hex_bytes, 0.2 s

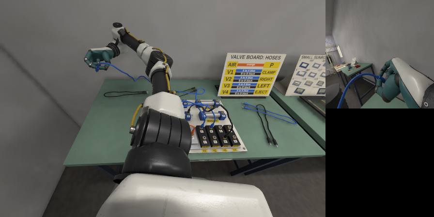R -278 271 447, 13 42 -90, -85 -42 -32, 1, tips 17 35 106, 19 58 108, 6 45 62, -10 43 56, -22 42 51. Base. Head -85 49. Camera 578, 3 76 65, 100 -4 0

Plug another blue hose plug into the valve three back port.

84E78981F90A821A39FE88007D38147FB82081A8008008008008008007FC80E7F1800800800800800
